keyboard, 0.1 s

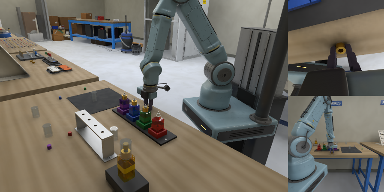R 34 431 864, 0 100 0, -63 0 77, 22. Base. Camera 448, 1 40 92, 100 -2 0

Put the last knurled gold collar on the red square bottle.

> d1 r9 s2 q2 x10
